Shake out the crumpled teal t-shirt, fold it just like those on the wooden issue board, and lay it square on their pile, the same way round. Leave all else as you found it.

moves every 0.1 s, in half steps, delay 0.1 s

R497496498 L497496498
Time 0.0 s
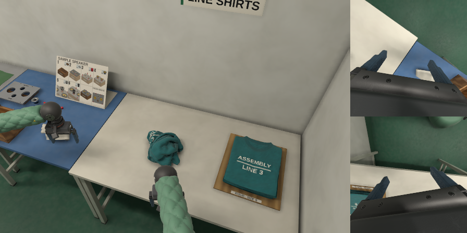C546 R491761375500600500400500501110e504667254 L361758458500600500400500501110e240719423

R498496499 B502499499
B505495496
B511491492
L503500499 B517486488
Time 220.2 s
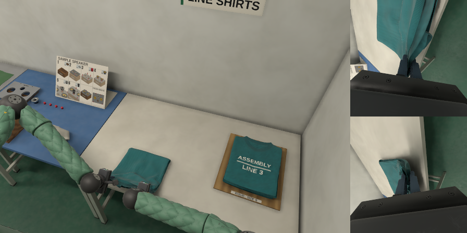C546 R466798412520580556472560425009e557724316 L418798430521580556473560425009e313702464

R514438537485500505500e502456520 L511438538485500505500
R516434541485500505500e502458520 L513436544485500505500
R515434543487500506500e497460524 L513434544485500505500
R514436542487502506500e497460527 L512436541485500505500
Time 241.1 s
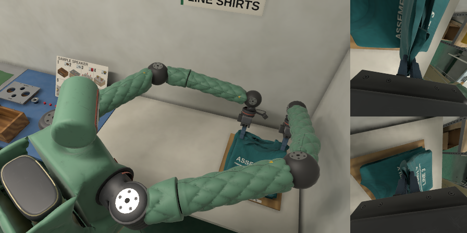C546 R637767451484590460466457416009e594675361 L589766470484590460466457416008e474698522

R500502507498500499500e496522543
hold
hold
hold
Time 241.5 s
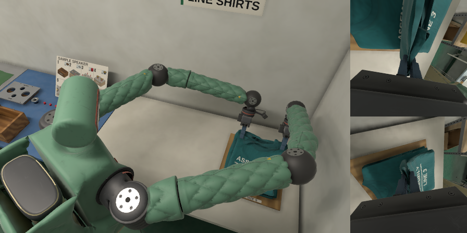C546 R638768452484590460466457417009e594676365 L589768472484590459466456417008e474700522

hold
R499498502 L499498502
R499498502 L500498504
R497496501
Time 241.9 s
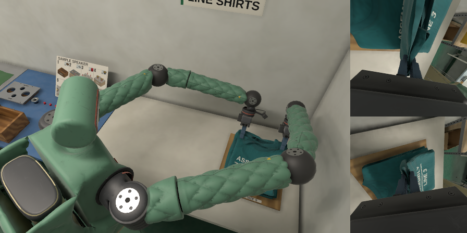C546 R638768453484590460466456417009e594676365 L590768472484590459466456417008e474701522

hold
hold
hold
R497496501499500502500
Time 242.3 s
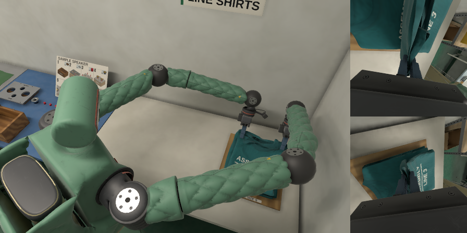C546 R638768453484590460466457417009e594676365 L590768472484590459466456417008e474701522

hold
hold
hold
hold
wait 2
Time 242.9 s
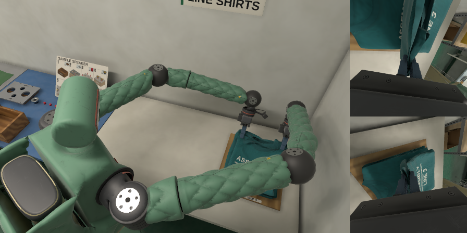C546 R638768453483590459466456417009e594677366 L590768472484590459466456417008e474701522

hold
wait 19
R502510511497500501500 L501512513497500501500
R508526524494500501500 L507528526496500502500
R510538533492500502500 L510538533493500503500
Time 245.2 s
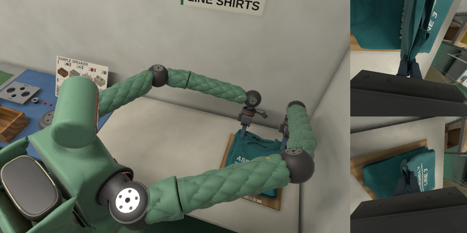C546 R639770454483589459466455417009e594677367 L590770474483589459466455417008e475701522

R511534531 L511534531493500503500
R509532527494500501500 L508534529493500503500
R508528524494500501500 L505528525494502501500
R507528523494500501500e478556590 L505528522494502501500
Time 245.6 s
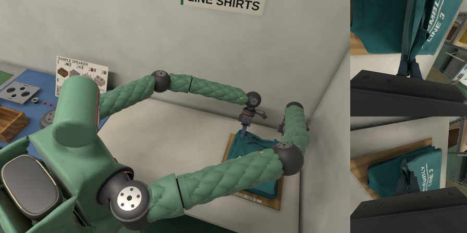C546 R642778461481587455467451419009e592685378 L593778480481587454467451419008e477708519

R505528522494500501500 L505528522496500502500
R506526520494500501500 L505528522496500502500
R505528518494500501500 L506528520496500502500
R505526518494500501500 L505528518494500501500
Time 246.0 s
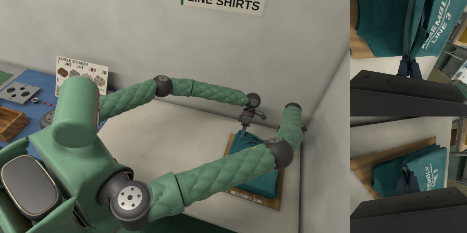C546 R644785465480585452468448421009e589691389 L595785485480585452468448421008e479713515

R505524515494500501500 L502524515494500501500
R501520513494500501500 L501522517496500502500
R501520510494500501500 L500522514496500502500
R501518510 L499520509
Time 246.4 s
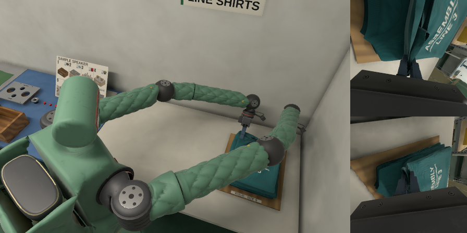C546 R645791469478583449469444423009e586699398 L597791489478583449469445423008e482718511

R500518507496498500500 L497516508497500501500
R498514506 L497514508
R497512505497500501500 L497514508497500501500
R497506501 L495508504
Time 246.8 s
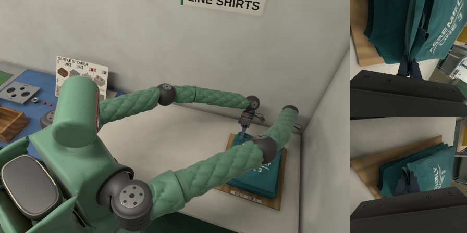C546 R646795471478582447469443424009e583705404 L597795491478582447469443424008e484721508

hold
hold
hold
hold
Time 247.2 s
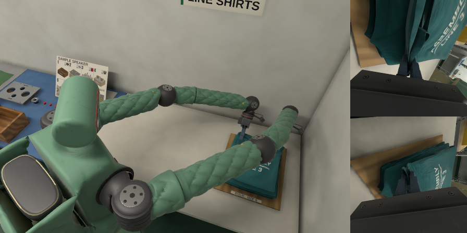C546 R646796471478582447469442424009e582707405 L597796491478582447469442424008e484723507

hold
R495496497
R495496497500500500515 L494496498500500500516
hold
L496496500
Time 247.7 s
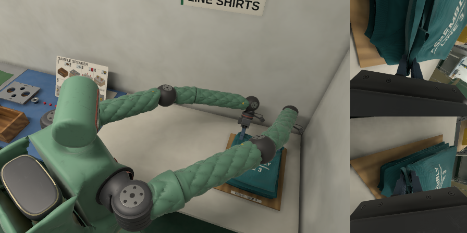C546 R646796471477582447470442424024e582707405 L597796491478582447469443424022e484723507

hold
L495496497500500500497
L494496498500500500490
hold
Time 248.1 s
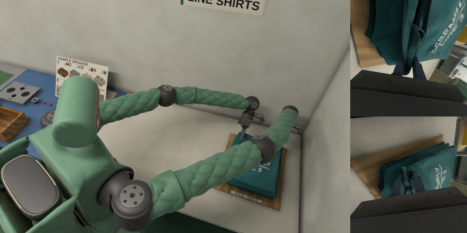C546 R646796471477582447470442424024e582707405 L597796491478582447469442424015e485723507

L494496498500500500509
hold
hold
hold
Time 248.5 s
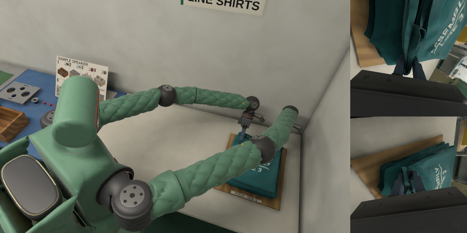C546 R646796471477582447470442424024e582707405 L597796491478582447469442424024e485723506

hold
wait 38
R496494500 L496496502501500498500
R500492507502500497500 L500494512504500498500
R504490517506500494500 L503490521507500497500
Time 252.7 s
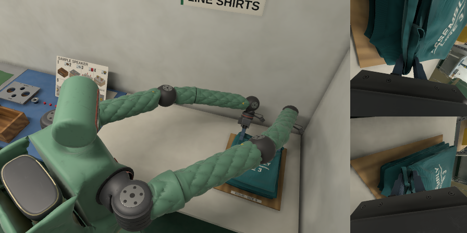C546 R646796472477582447470442424024e582707406 L597796491478582447469442424024e485723507

R504488519508500495500 L505488525508500495500
R504488519508500495503 L504488524508500495500
R504486519508500495500 L503488521509500496500
R502486520508500495500 L503488521509500496503
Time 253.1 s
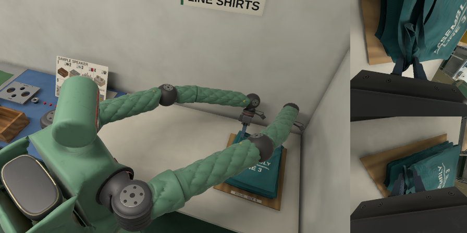C546 R648794476480585451468447422025e581707408 L600794496480585451468447422024e486720505

R503486521510500495500 L504486524510500495500
R503486521513498494500 L505486525513500494500
R504484519513498494500e469528552 L504486524513500494500
R504482519513500494500e469526549 L503484521513500494500
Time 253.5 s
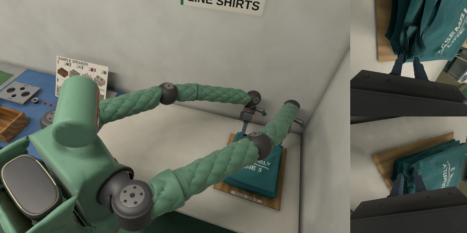C546 R650793481483589457466454418027e580707409 L602792501482589457466454418027e486717505

R503478518513500494500 L500482519513500494500
R502476511514500493507 L500476514516500494507
R502466504516500494500 L499466509516498494500
R498452503519500493513 L500454504517498492506
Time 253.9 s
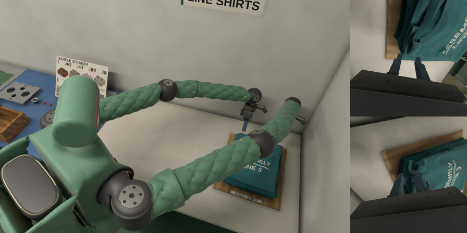C546 R652790485486593466465463414027e581701407 L603789505486593466464463414034e485713508

R496442502519500493500 L498442503517500492500e510464492
R496432502517500492507 L498434503517500492506
R495432497513500494500 L497432498513500494500
R494432491509502496506e503484492 L493434493509500496507
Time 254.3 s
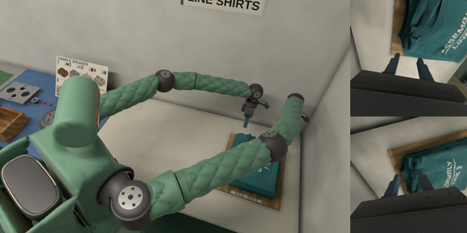C546 R652779486492597478464476410047e587690395 L604779506491597478463476410046e482701513

R492432483507502497500e503480488 L489434484507500497500
R487428475507500497507e505470477 L487428475507500497507
R483426468508500498500e508472465 L483426468507500497500
R483432468507500497500e506480468 L483432468507500497500
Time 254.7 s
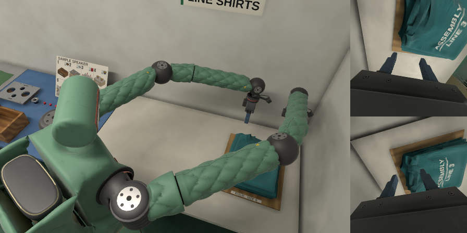C546 R651765483494599484463483409060e590680384 L603765503494599484463483409060e479691516

R490458479504500498500e502500497 L489458481
R493484496
L496502502
hold
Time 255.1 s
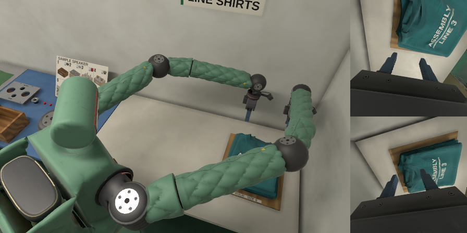C546 R649756479496599488463487408060e591674376 L601756499495599487463486408060e477684518

hold
hold
R493490493
R493490493
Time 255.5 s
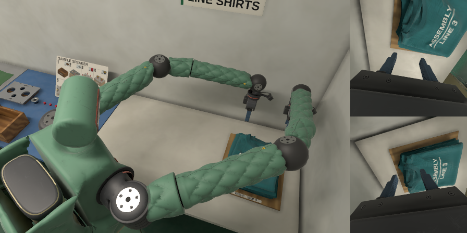C546 R650757479495599487463486408060e591674376 L601757499495599487463486408060e477684518

hold
hold
hold
hold
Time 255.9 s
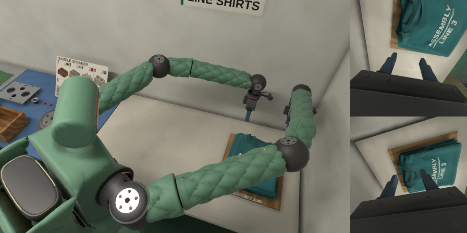C546 R649756479495599487463486408060e591674375 L601757499495599487463486408060e477684518

R473470487503500499509 L467472488503500499508
R448446477503498499517 L434448477506498499517
R435432468504498498500e501470461 L416432472507498497500
R432438469504498498517e499472464 L414434471504498498508
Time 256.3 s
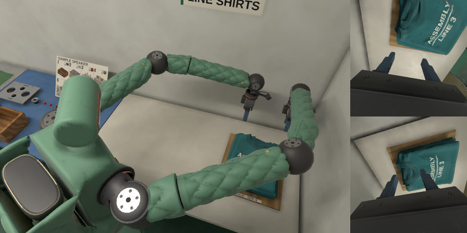C546 R645752477495599488463488408068e592670369 L595753497495599489463488408077e471679523

R435442468506498499500e501480461 L417440471504498498500
R438448470504498500509e500486462 L421448471503498499508
R438454467504498500500e499484461 L422452469504498500500
R436454466504500500507e497482460 L418450469504498500507
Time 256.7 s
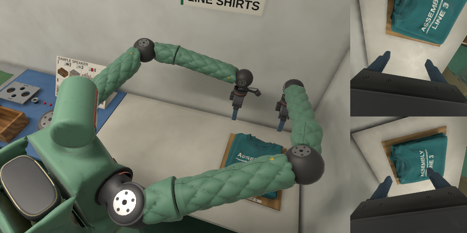C546 R631740470497600492465491407094e592662355 L578741491497600492464492407093e458668531

R430454465503500499500 L416452465504498500500
R428454464503498499500 L413454466503498499500
R425458462503498499500e497490460 L412458463503500499500
R427462458503500499503e496488462 L412462463503500499503
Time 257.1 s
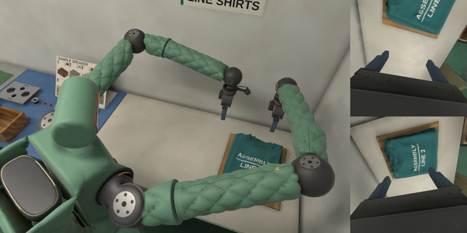C546 R618732463498600495465494406101e591657343 L562732484498600495465495406100e447659537

R427464458e495490463 L415464462
R427464458502500501500e495494463 L413464461500500500500
R426466460502500501500e495496463 L413466461500500500500
R424468456503500499503e494496461 L412466460503500499503
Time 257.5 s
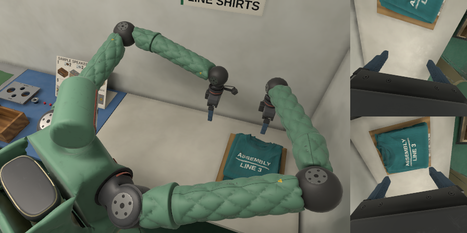C546 R603725454499600497465497406104e589653331 L545725476499600497465497406103e436652540

R423468453e493496462 L411468457
R423470453e494498465 L412470456
R421474452502500501500e494500465 L412474456502500501500
R420476451502500501503e493500462 L412476456502500501504
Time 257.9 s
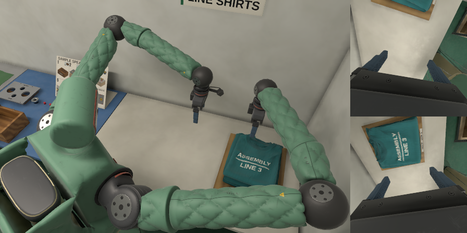C546 R588719445500600498465498406107e587651319 L526719467500600499465499406106e426645542

R421478449e493502462 L412478456
R424480452500500500500e493504467 L415482458501500498500
R448486469 L443488473
R479492489500500500500 L476494489
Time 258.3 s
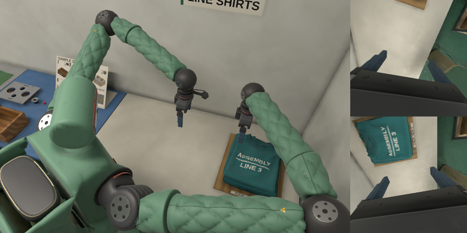C546 R572715435500600500465500406110e584651309 L509715458500600500465500406110e417640543

hold
hold
hold
hold
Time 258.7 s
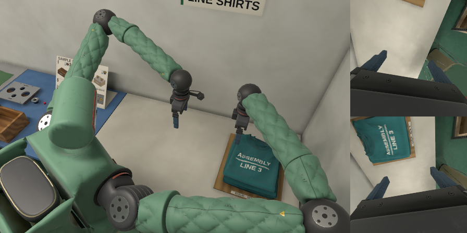C546 R570714433500600500465500406110e584652308 L506714457500600500465500406110e416639543

R493496500 L493494496500500500500
L493494496
hold
R497498501
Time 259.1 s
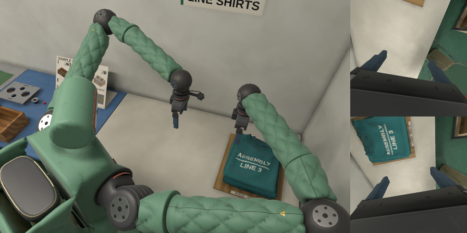C546 R569714433500600500465500406110e584651308 L506714456500600500465500406110e416639543

L497498501
hold
hold
hold
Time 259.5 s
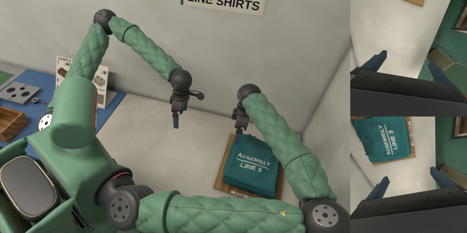C546 R569714433500600500465500406110e584652308 L506714456500600500465500406110e416639543

hold
hold
hold
hold
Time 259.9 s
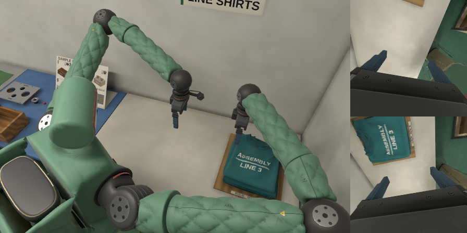C546 R569714433500600500465500406110e584652308 L506714456500600500465500406110e416639543

hold
hold
